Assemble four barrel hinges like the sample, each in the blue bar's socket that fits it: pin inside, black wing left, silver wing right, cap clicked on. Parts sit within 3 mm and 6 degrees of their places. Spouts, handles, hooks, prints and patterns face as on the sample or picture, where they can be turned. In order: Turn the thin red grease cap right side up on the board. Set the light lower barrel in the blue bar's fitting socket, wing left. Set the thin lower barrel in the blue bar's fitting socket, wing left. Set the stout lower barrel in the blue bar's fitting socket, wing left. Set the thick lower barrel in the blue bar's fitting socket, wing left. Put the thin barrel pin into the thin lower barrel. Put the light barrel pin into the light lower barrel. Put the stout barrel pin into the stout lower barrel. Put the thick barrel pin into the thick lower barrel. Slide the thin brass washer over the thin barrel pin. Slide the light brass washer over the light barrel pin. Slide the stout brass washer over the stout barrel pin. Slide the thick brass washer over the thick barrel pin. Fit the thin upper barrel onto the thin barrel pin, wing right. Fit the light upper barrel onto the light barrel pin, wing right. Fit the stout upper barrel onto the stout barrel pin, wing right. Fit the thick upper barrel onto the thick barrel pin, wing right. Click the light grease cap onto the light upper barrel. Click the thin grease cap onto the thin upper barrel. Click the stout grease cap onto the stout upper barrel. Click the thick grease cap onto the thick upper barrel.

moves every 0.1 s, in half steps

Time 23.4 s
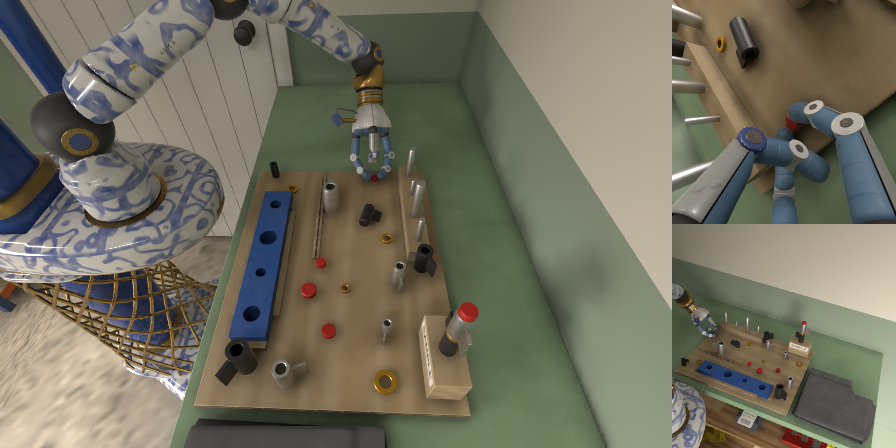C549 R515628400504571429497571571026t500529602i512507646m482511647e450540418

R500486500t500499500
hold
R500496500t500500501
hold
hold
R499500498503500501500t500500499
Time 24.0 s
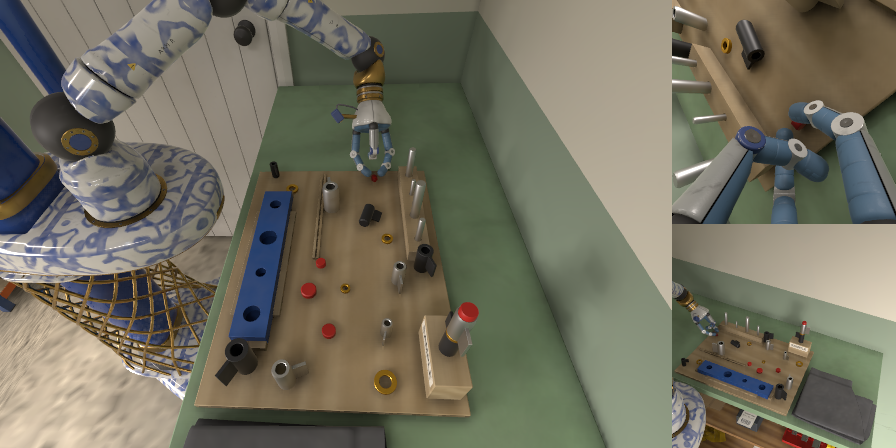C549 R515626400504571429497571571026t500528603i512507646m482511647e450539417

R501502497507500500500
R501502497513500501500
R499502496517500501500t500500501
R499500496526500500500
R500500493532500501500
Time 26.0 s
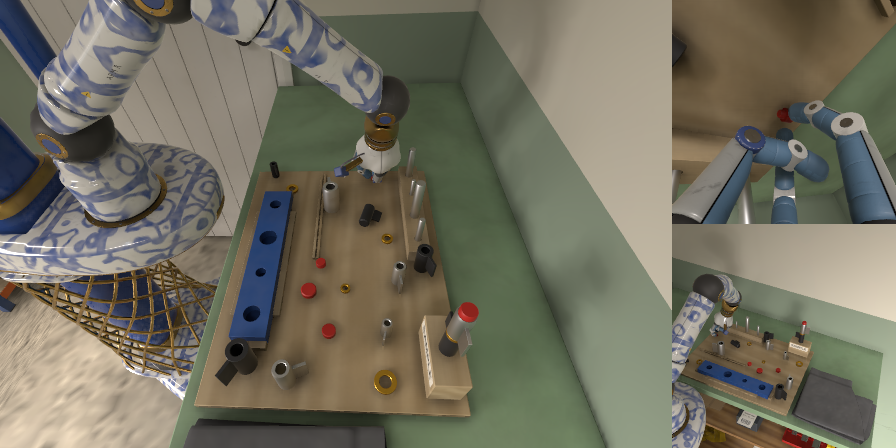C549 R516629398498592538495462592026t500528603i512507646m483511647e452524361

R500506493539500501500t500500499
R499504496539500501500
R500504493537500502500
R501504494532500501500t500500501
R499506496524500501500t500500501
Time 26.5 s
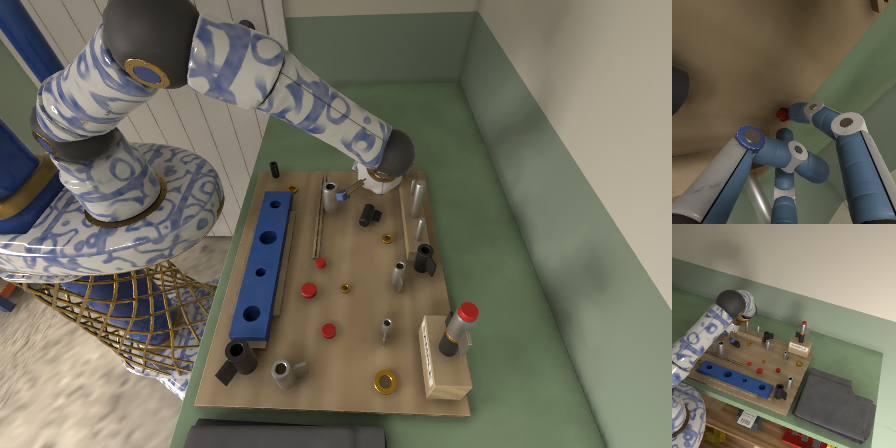C549 R516630397498576565495434575026t500528602i512507646m483511647e453534343

R499504498517500501500
R499506498510500501500
R499512498t500500499
R500516500
hold
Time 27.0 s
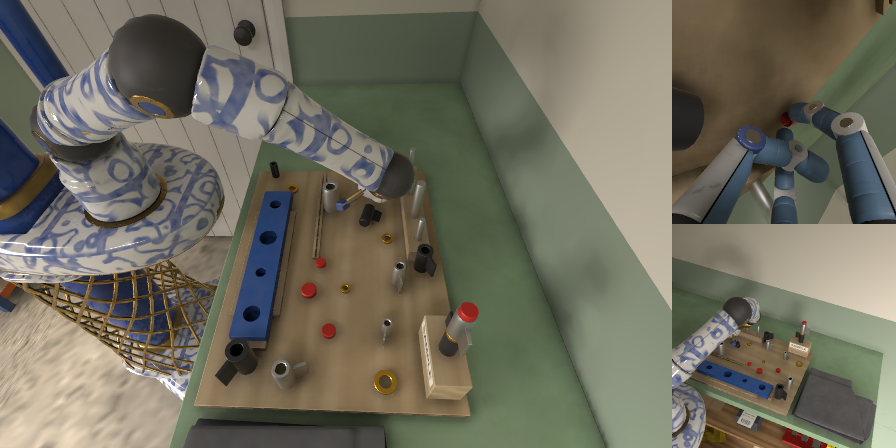C549 R516632397497570571496428570026t500528602i512507646m483511647e454539339

R500504500t500500501
Rt500500501i499500500
hold
Ri503501500m497501500
Rt500500499
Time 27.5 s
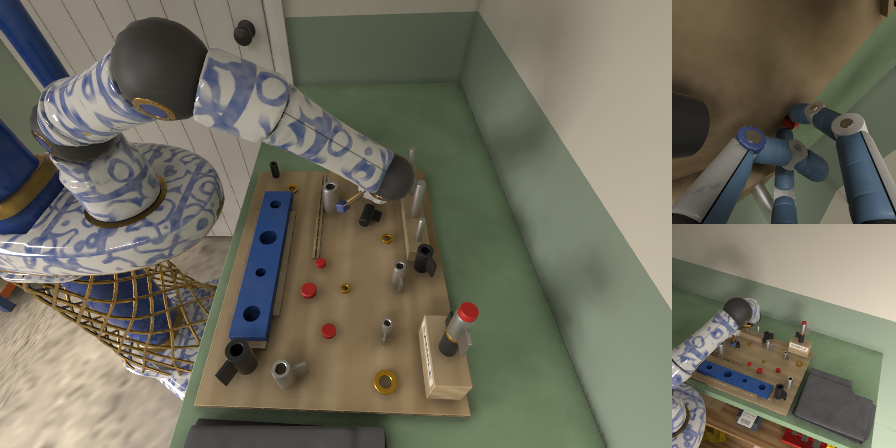C549 R516633397497570571496429570026t500528603i512508646m482511647e454539339

hold
Ri503501500m497501500
Rt500500501i503501500
Rt500500501i503502500m497501499
Rm498502499
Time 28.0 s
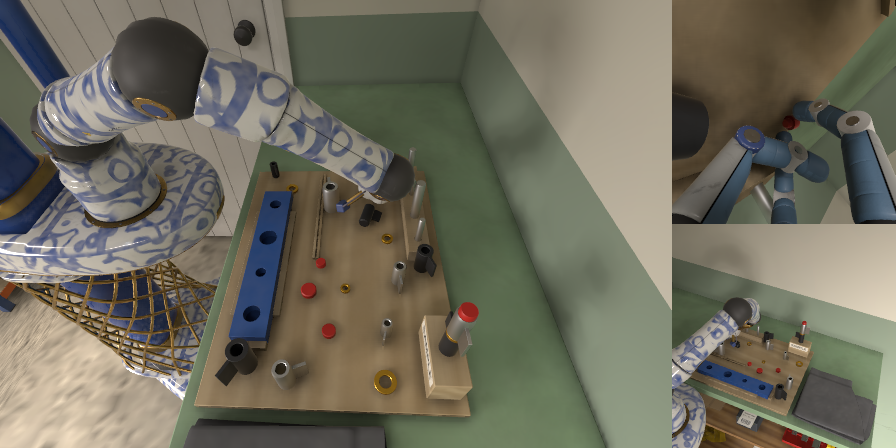C549 R516633397497570571496429570032t500528603i516509646m478512647e454539339

Rm497502499
Rt500500499i501501500
hold
hold
R500486500
R500474500t500500501
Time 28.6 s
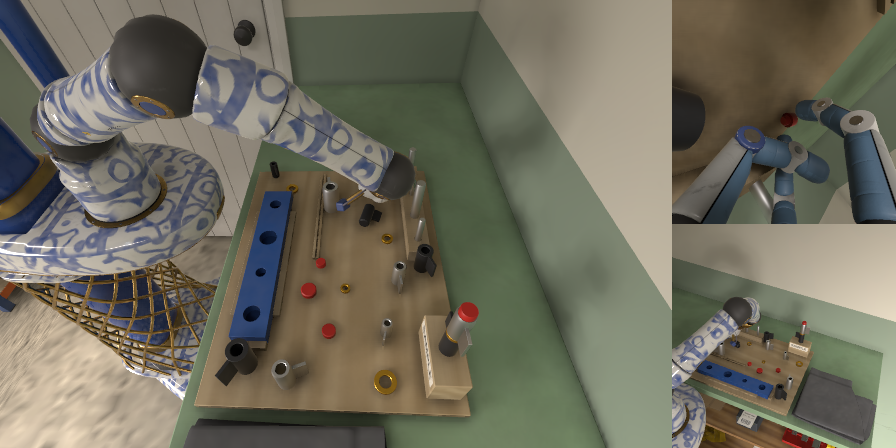C549 R516631397497570571496429570036t500528602i518511646m475514646e454538339

R498468501
R498472501
R500482500t500500499
hold
hold
Rt500500501
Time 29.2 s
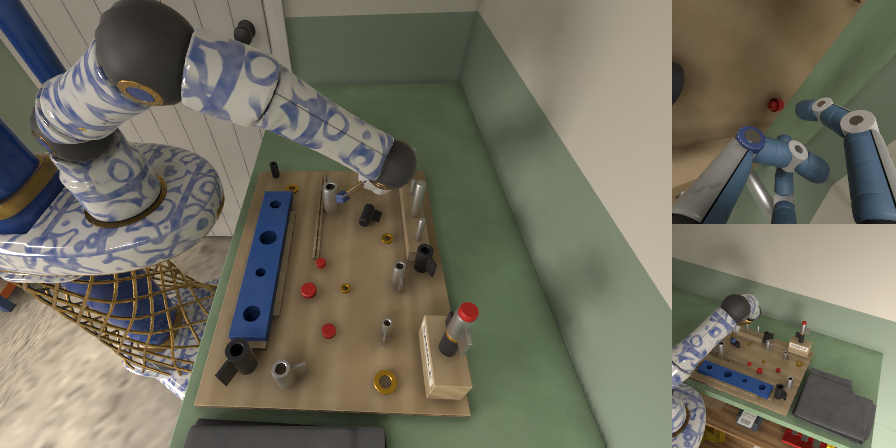C549 R516627397497570571496429570036t500529602i518511646m475514646e452535340

Rt500500501
R500500500498500501500
R499498503496500501500
R501496504487500499500t500500499
R501496504480500499500
R501496504474500500500
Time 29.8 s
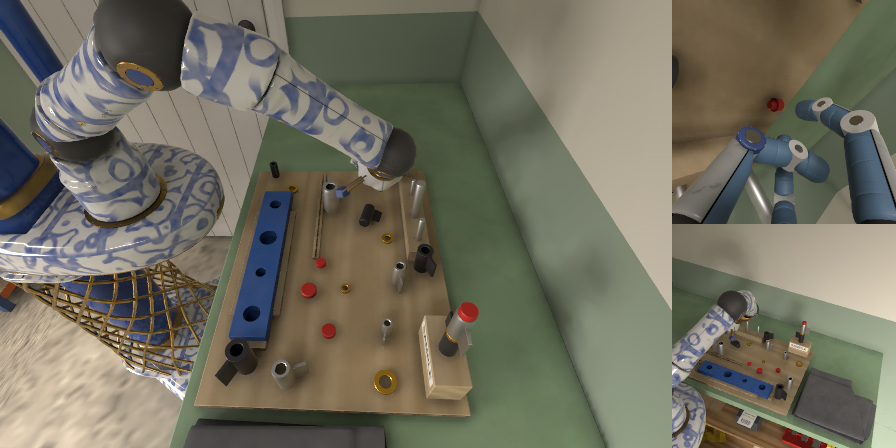C549 R516626398498576565496435576036t500529602i518511646m475514646e452532344

R499496506468500499500t500500501
R500496507465500497500t500500501
R500496507462500497500
R502496506461500499500
R502496506460500500500t500500499
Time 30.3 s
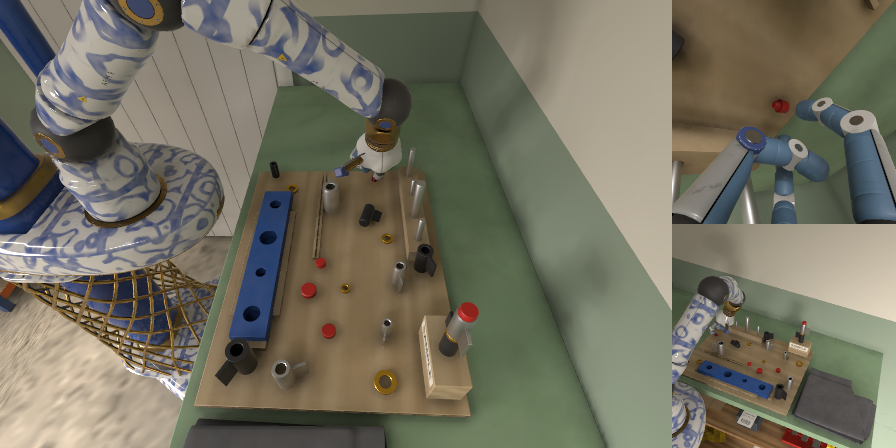C549 R516626398499592539495461592036t500528603i518511646m475514646e451522360

R500496507458500499500
R500496507460500498500
R500496507460500498500t500500501
R500496507460500498500t500500501
R500498507460500498500
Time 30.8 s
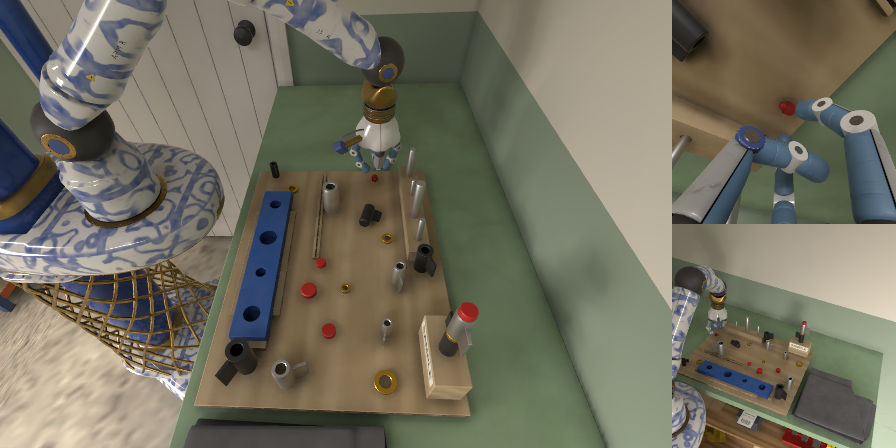C549 R516625399501600505494495600036t500529602i518511646m475514646e449519379

R500498507460500500500
R500500507460500500500t500500499
R500500507460500498500
R500500507460500498500
R500500507458500499500t500500501
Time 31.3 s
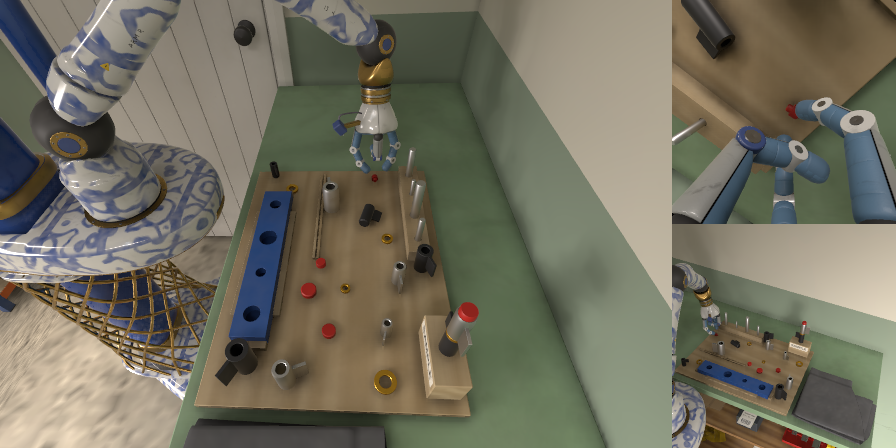C549 R516625399502595470495530595036t500529602i518511646m475514646e449523396

R500502507458500499500
R499500506460500498500e499540568
R499500506463500498500
R499502506466500499500t500500499
R501502504470500498500
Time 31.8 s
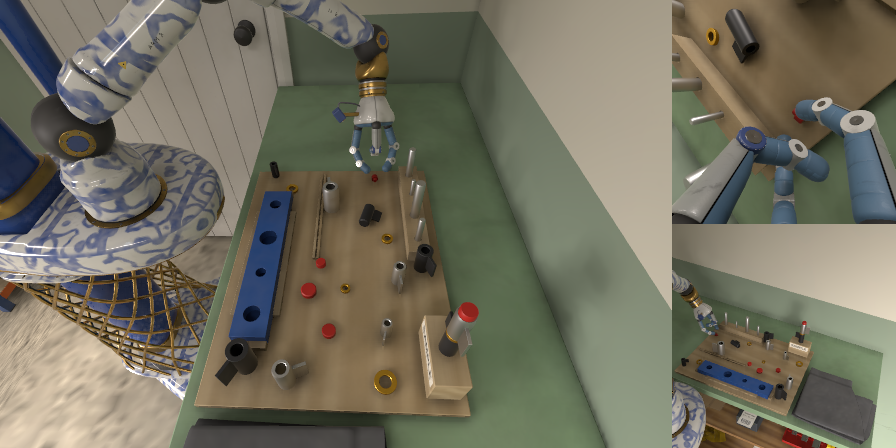C549 R516625400504580440496560580036t500529603i518511646m475514646e449533411

R501500504476500499500
R501498504483500499500
R499498503490500499500
hold
hold
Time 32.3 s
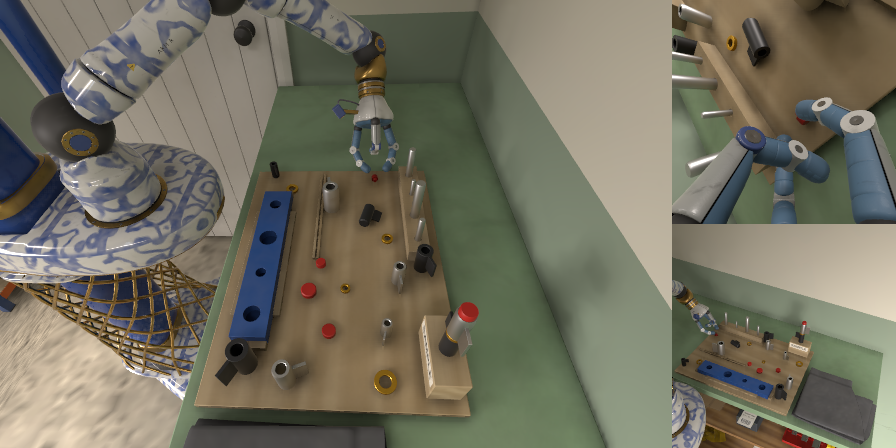C549 R516624401504571430496570571036t500529602i518511646m475514646e450538417

hold
Rm502499501
hold
Rt500500501
Rm503498500
Rm504498500
Rm504498500
Rt500500499m503498499
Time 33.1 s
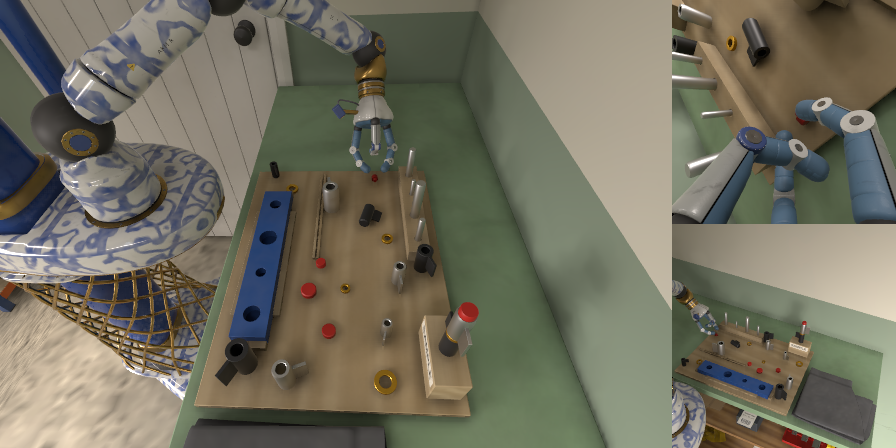C549 R516624401504571430496570571032t500529603i518511646m481511647e450538417

hold
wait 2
R501506497
R501514497t500500501
R501518497
R502516499t500499500
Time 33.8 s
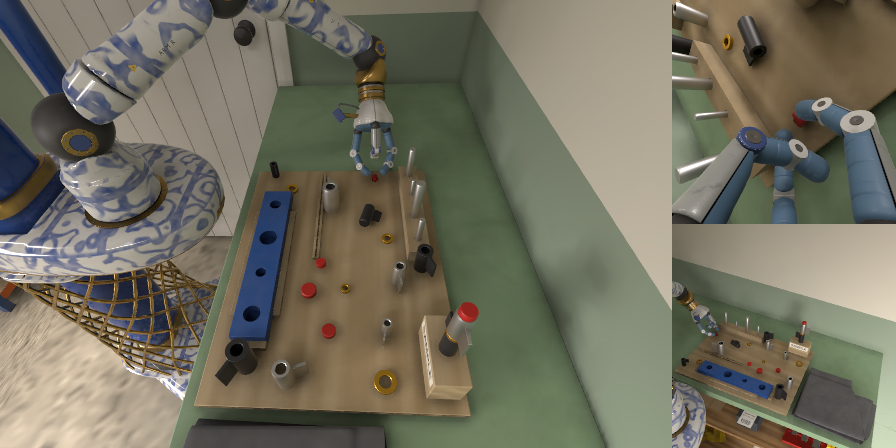C549 R517626400504571430496570571031t500529603i518511646m482511646e450540417

R500516500
R500514500
R500510500t500501500
Rt500501500
hold
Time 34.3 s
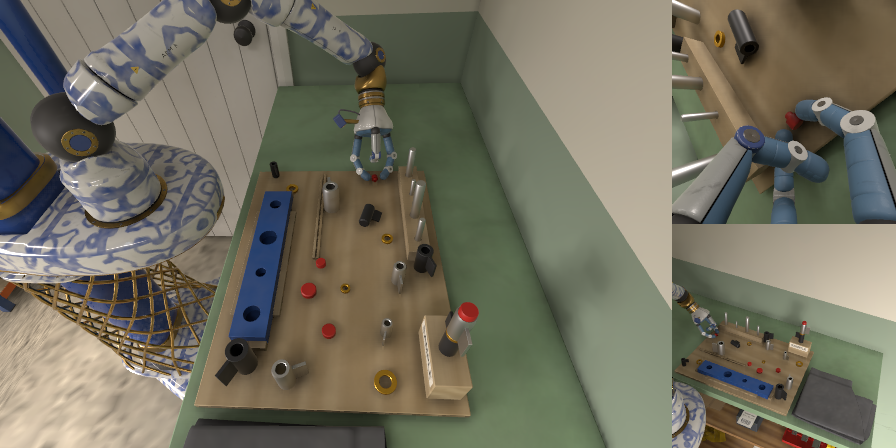C549 R517630400504571430496570571031t500529602i518511646m482511646e451541417

hold
Ri498498501m503499501
Rt500499499
Rt500499500
Ri497499500m502498500
Rt500500501i497499500m502498500
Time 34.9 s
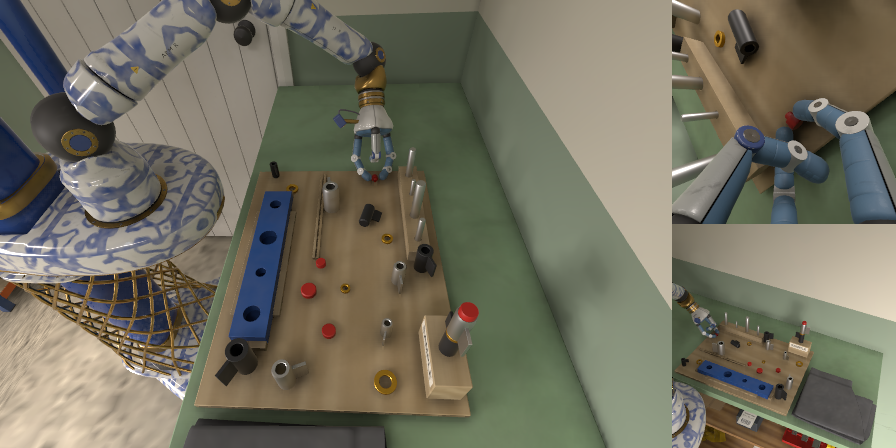C549 R517629400504571430496570571027t500528602i516509647m484510647e451541417

Ri497499500m502498500
Ri498498500m503499500
Rt500500499i498498500m503499500
Ri498498500
Ri497499500m503499500
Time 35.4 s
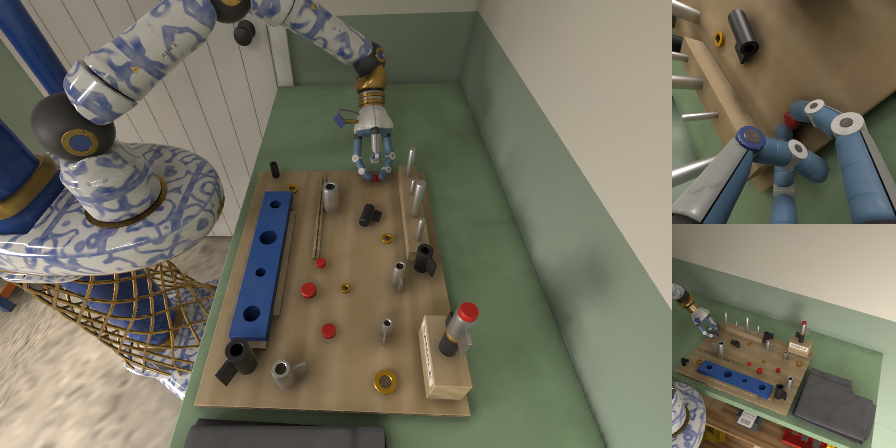C549 R517629400504571430496570571024t500528602i514507648m486508648e451541417

Rt500500501
Ri496500500m503499500
R500498500i496501500
R500494500i495501500m503500500
R500488500t500500499i494501499m504500500
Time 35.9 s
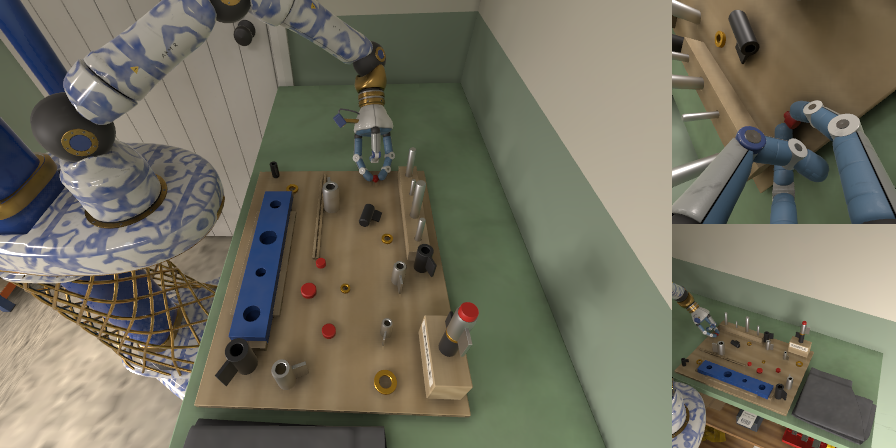C549 R517629400504571430496570571023t500528603i513508649m486507649e451541417

R499486498
R499486498
R500492500
R500496500
hold
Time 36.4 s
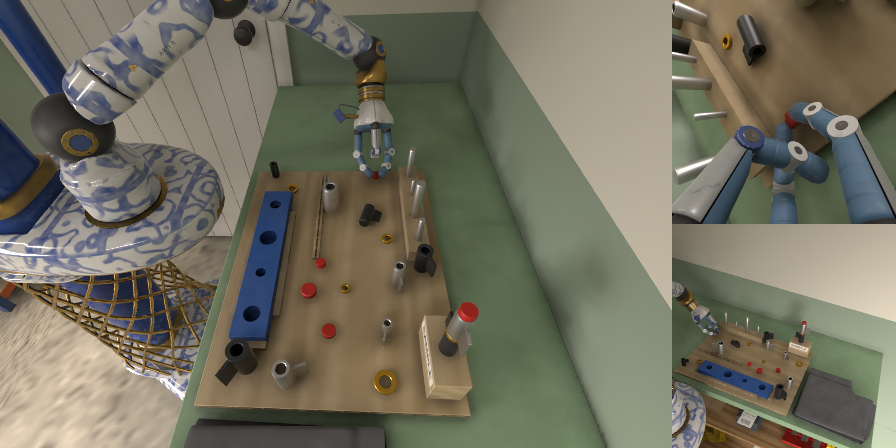C549 R517626400504571430496570571023t500528601i512509649m486508650e450540417

hold
R500500500503500501500
R499502498506500501500
R499500496513500501500
R499500496522500500500
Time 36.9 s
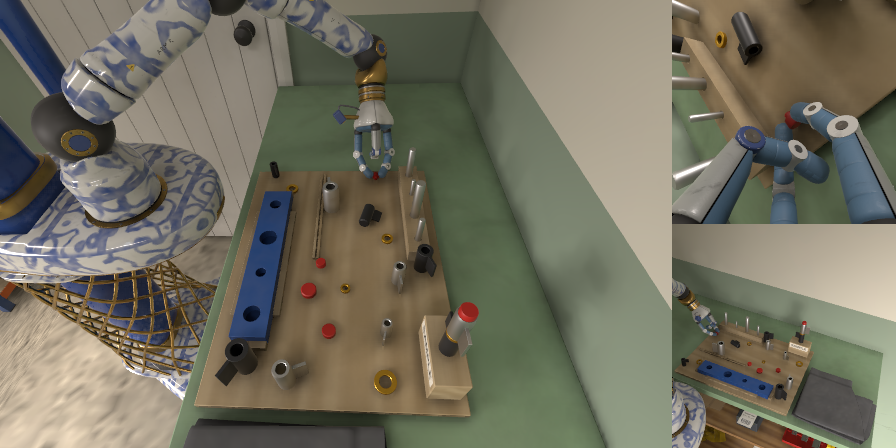C549 R517627400504576435495566575023t500528601i512509649m486508650e450538415

R500500493529500500500
R501500494534498501500
R501498494537498502500
R498498494539498501500
R498500494540500500500
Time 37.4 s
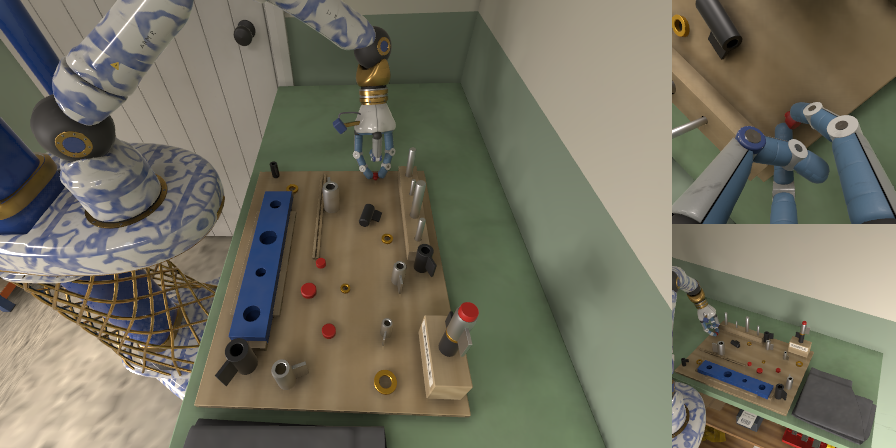C549 R516627399504592461494539592023t500528602i512509649m486508650e450527403

R500500493540500500500
R500500493542498501500
R500500493542498501500
R500500493542498501500
R500502493540498502500
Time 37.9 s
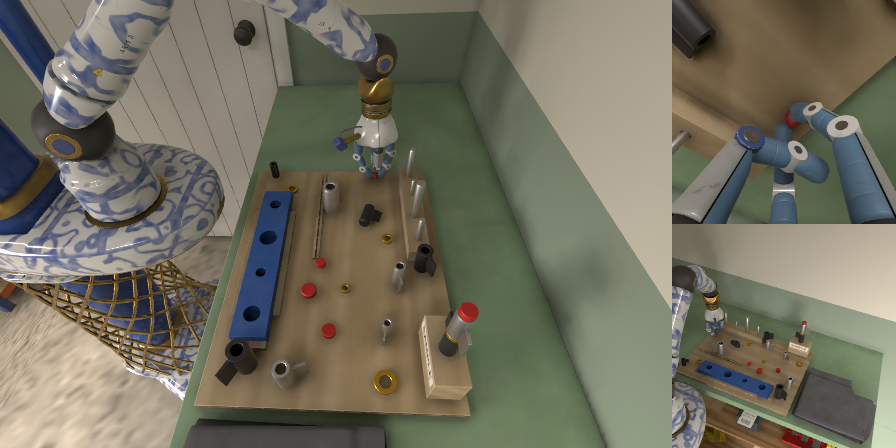C549 R516628399503600496492504600023t500528602i512509649m486508650e449520385

R499504491540500502500
R499504491540500500500
R500502493540498500500
R498504494542498501500
R500504493542498501500
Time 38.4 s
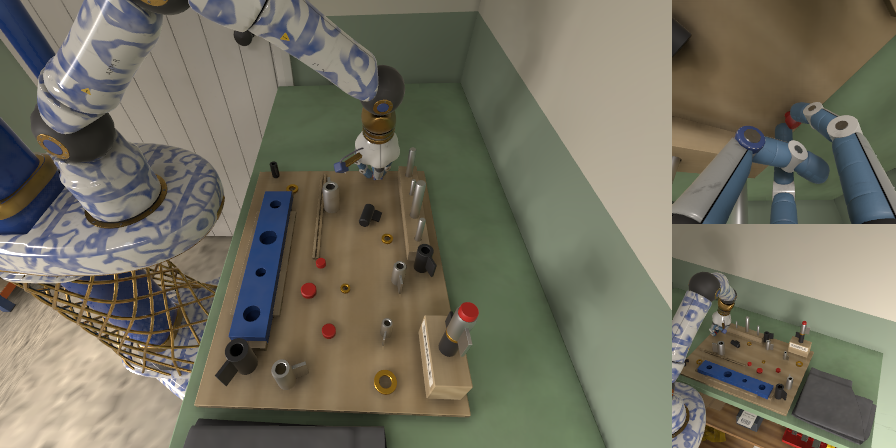C549 R516629398502595531492469595023t500528601i512509649m486508650e450521365

R500504493540498500500
R497504492539498501500
R498504494539500501500
R500504493533500500500
R501504494526500500500
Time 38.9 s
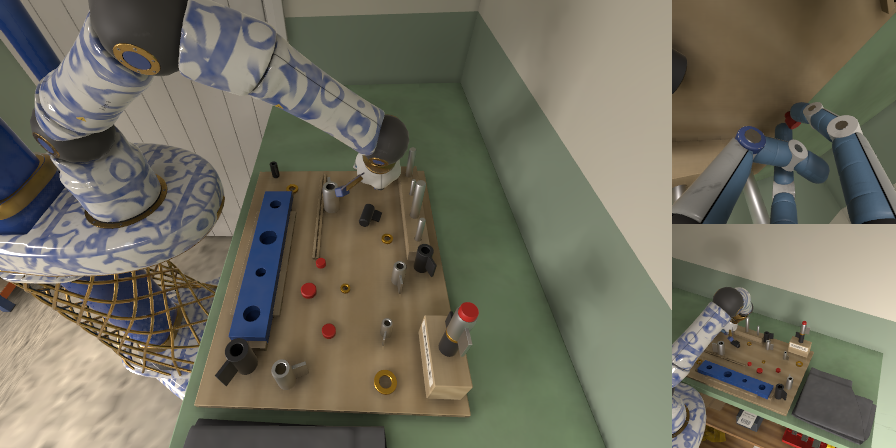C549 R516629397502580559491441580023t500528602i512509649m486508650e451530346

R498504497517498501500
R499504498513500501500
hold
hold
hold
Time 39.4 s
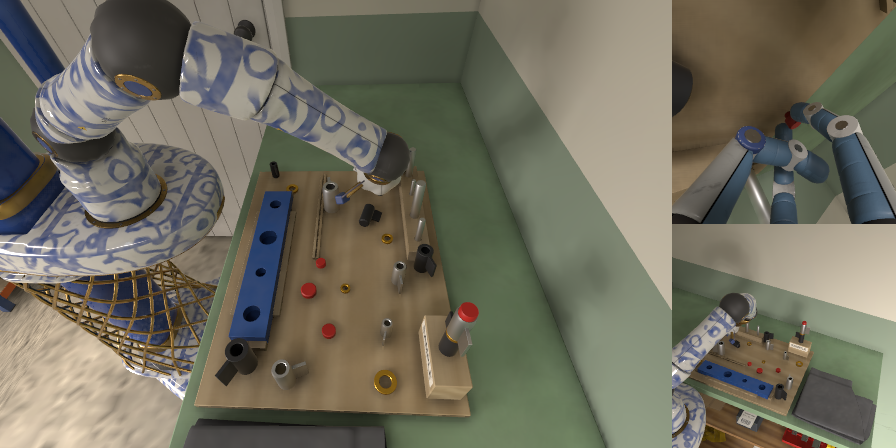C549 R516630397501576565491435576023t500528602i512509649m486508650e452534341

R498504501
R497508499
R500508500
R500506500
R500506500
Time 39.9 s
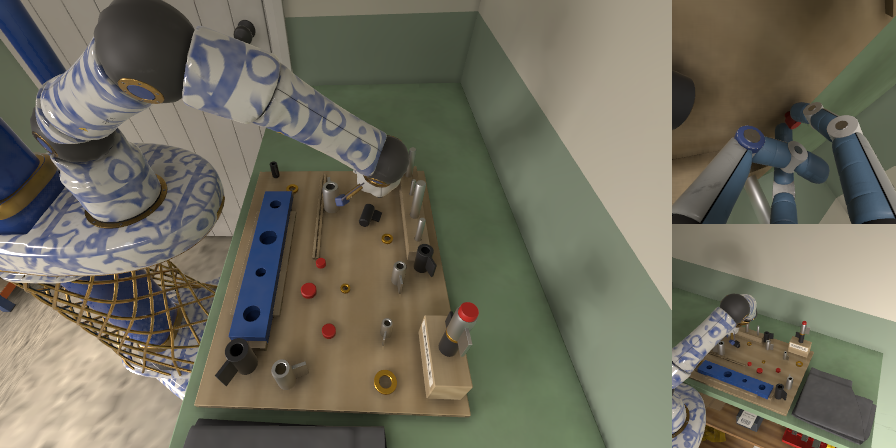C549 R516632397501576565491435576023t500528601i512509649m486508650e452534340

hold
hold
hold
Ri503501500m497501500
hold
Rt500500501i503502500m497502500
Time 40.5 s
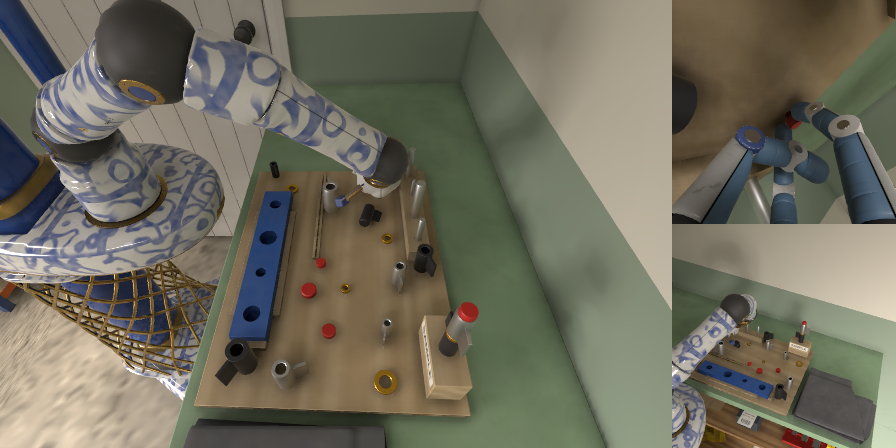C549 R516632397501576565491435576025t500528601i513509649m484508650e452535340

Ri502502500m498502500
Ri503501500m498502500
Ri503500500m498502500
Ri503500500m498502500
Rt500500499i503501500m497502500
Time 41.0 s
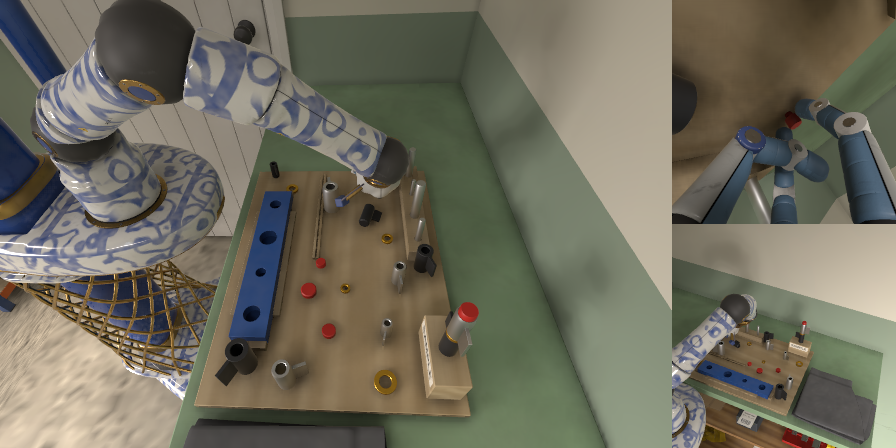C549 R516632397501576565491435576031t500528602i518511649m481511650e452535340

Ri503501500
Rt500500501m497501499
Rt500500501i503501500m497501500
Rm497501500
R500496500i503501500m498502500
R500482500t500500499i502502499m498502499e497486509
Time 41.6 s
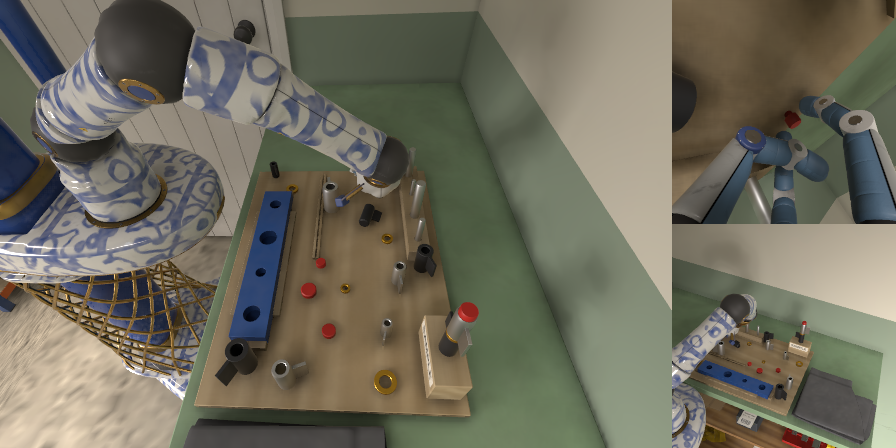C549 R516631397501576565491435576037t500528603i522512649m477513649e452535340

R500466500i502502499m498502499
R499462498497502502500m497501499
R498466494496508508500i500500499m499500499
R499468491489520517500t500500501
R497470488482530524500i499499499m501499499
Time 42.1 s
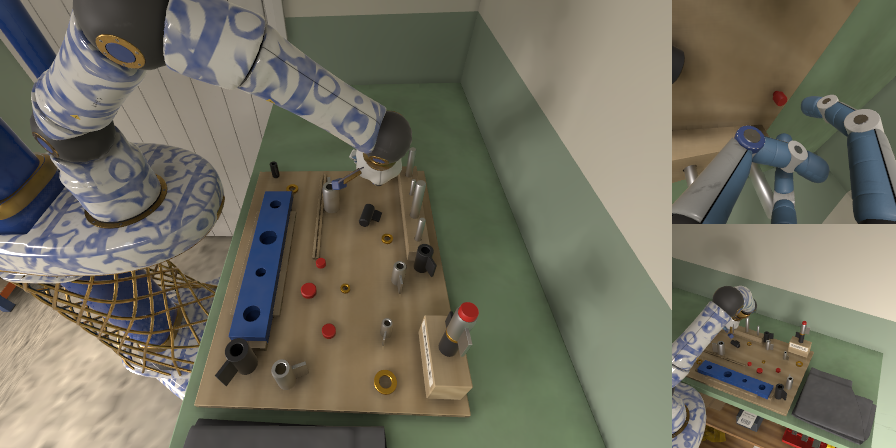C549 R516622396501580560504440580039t500528602i522513648m475514648e449527345

R495474484477538527500i499499499m502499499
R494476480474546529500t500500499i499499499
R496478479474548529500
R495480477473550528500
R496484476473550525500t500500501
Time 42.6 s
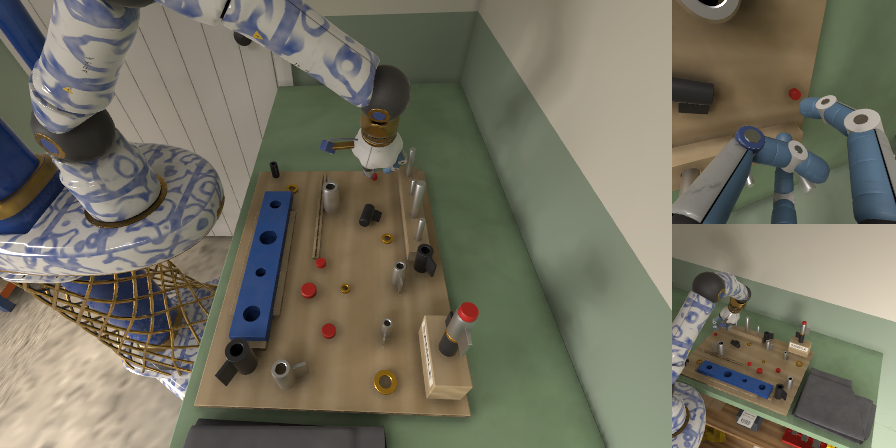C549 R514617389501592540551465579037t500528602i521512647m477513647e445517358

R495484474474552522500t500500501
R495486474473554518500
R493486476472554516500
R493486476471554514500t500500499
R495488474472554512500
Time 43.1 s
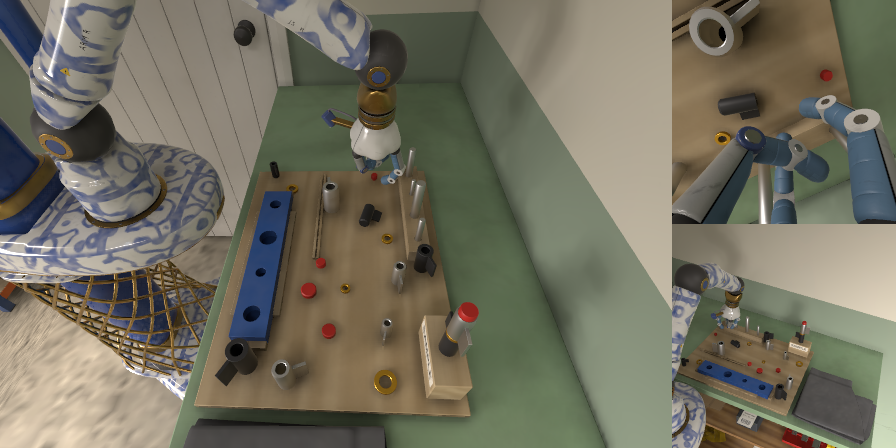C549 R513614382501599516586491550037t500528602i521512647m477513647e442512370

R494488473474554508500
R494490473477548505500t500500501
R493496476483534504500t500500501
R496502479489522502500
R497502485
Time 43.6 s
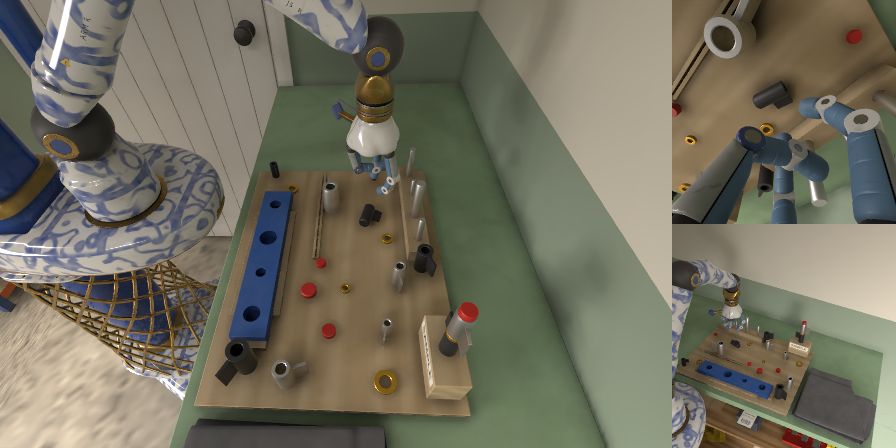C549 R512613375500600501598500520037t500528603i521512647m477513647e440511377

R498500494497502499500t500500499
hold
hold
Rt500500501
Rt500491517i507504503m493504502
Rt500467539i523513505m478513504
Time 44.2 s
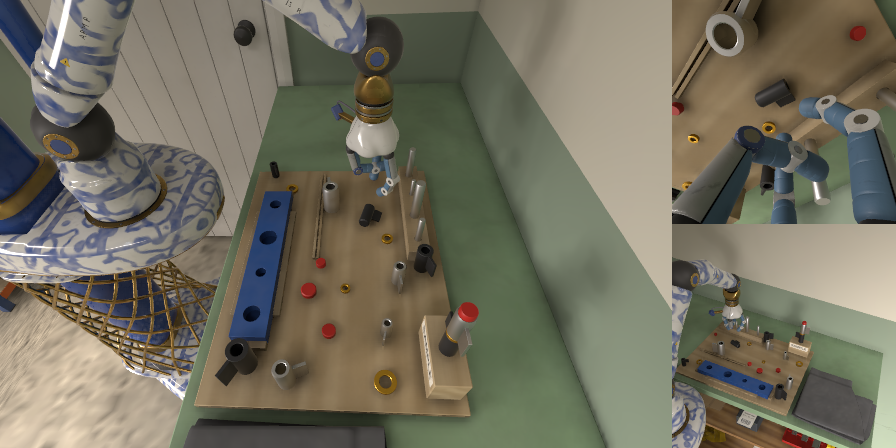C549 R512613375500600500598500520038t500527606i522513647m476514647e440511377

Rt500426547i539523502m462522502
R500500500t500406529i542524497m460523497
Rt500427509i530517495m471517495
Rt500456495
Rt500482495
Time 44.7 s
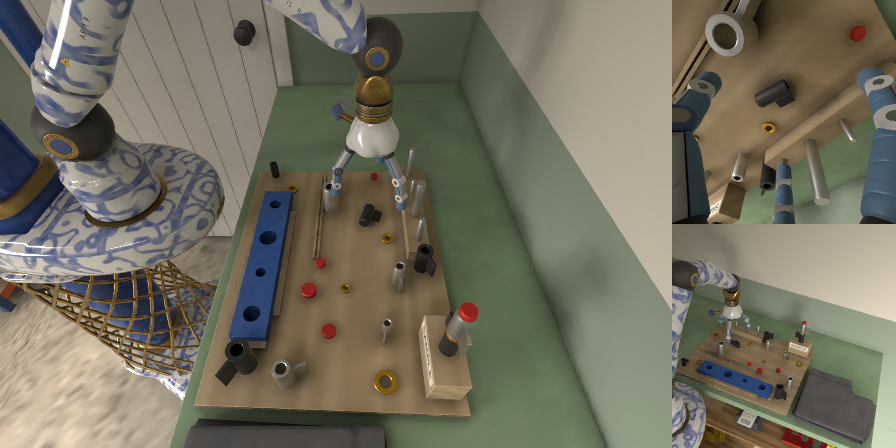C549 R512613375500600500598500520139t500426649i569540648m431540647e440511377

hold
Rt500496499
Rt500499500
R500502500t500508500i497499500m503498500
R500506500t500513500i493496500m508495500
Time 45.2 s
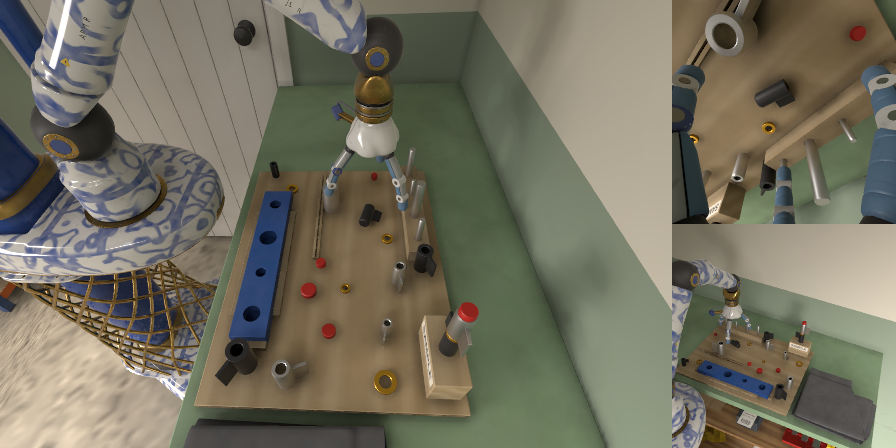C549 R512613375500600500598500520142t500420647i570540647m430541647e440511377

R500512500499500498500i491495500m510494500
R500514500496500498500t500509499i491495499m510494499
R498514501495500496500t500506500i491495500m510494500
R498514501494500494500t500505500i491495500m510494500
R499514498494500494500t500504500i491494500m511494500
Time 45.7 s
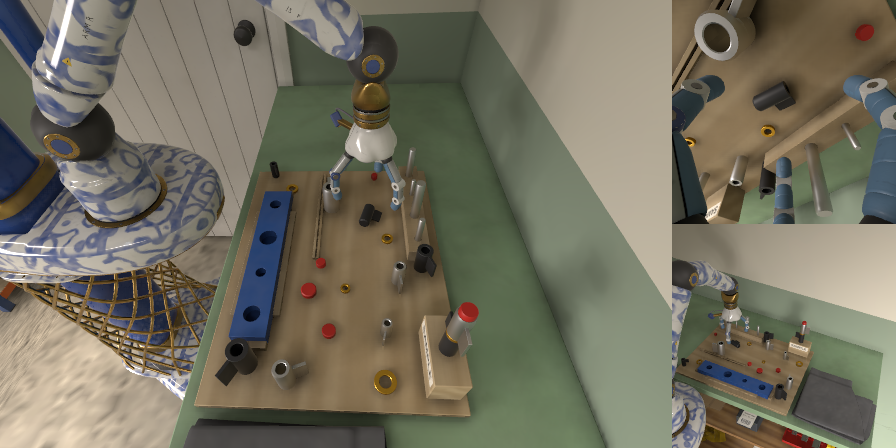C549 R512616375503600497598498520112t500435647i556532647m446531647e441511379

R499514498494500494500t500505500i491495500m510494500
R498514501495500496500t500507500i491495500m510494500
R498512501493500497500t500508500i490495500m511494499
R500512500492500496500t500508500i490494500m510494496
R500514500494500494500t500508500i490494496m510494492
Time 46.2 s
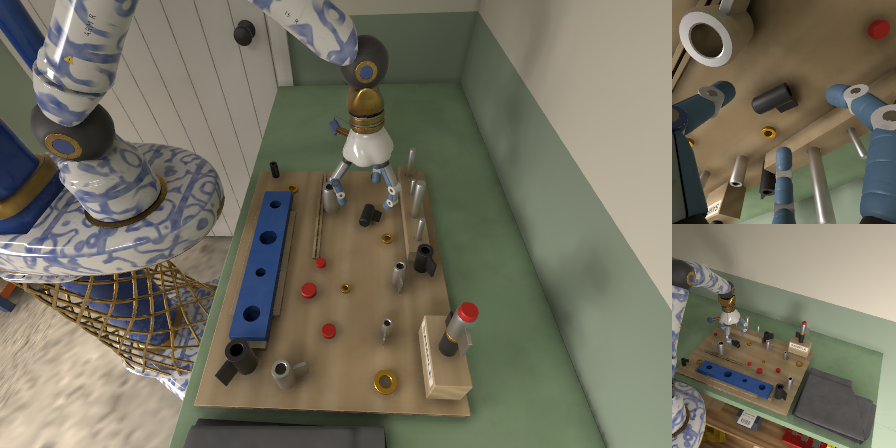C549 R512620375507599491598495520083t500445647i542524647m461522645e441511381

R500514500494500494500t500508500i490494491m511494487
R500514500495500496500t500508500i490494487m510494490
R498514501495500496500t500511494i490494489m509495494
R500514500t500512490i491495494m503498498
R500512500498500497500t500512488i497498498m504498499
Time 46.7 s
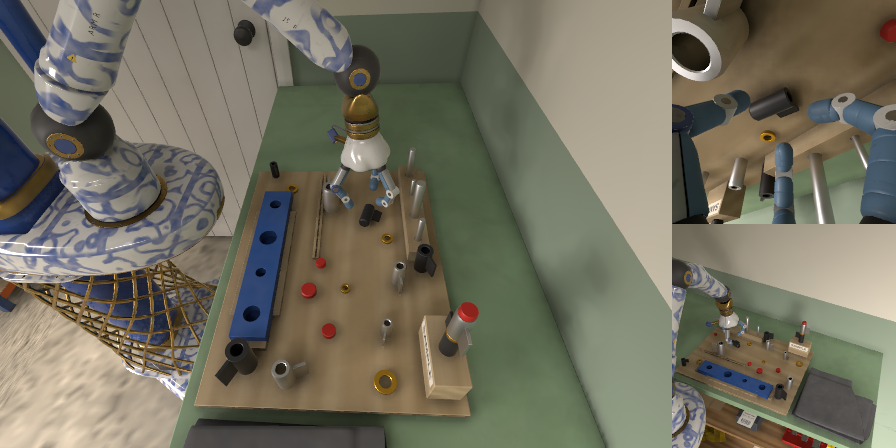C549 R512624375511599487598492521049t500460642i526515633m475514633e441512384

Rt500512491i497498500
Rt500509495i498499500m502499500
Rt500503501i497498499m502499499
Rt500493504i499499499m500499500
Rt500499499
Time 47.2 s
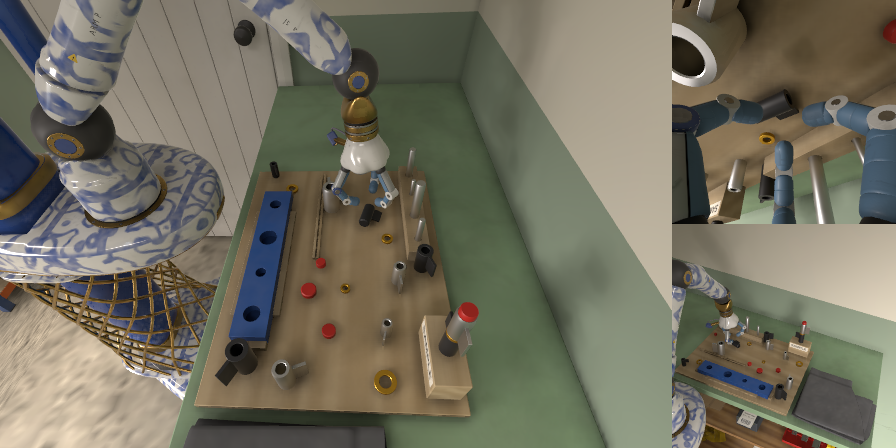C549 R512625375511598487597491521038t500470636i522513633m478513632e441512384

Rt500502497
hold
Rt500503499m500501500
Rt500503499i498499499m502499499
Rt500502500i500500501m500501500
Rt500502500
hold
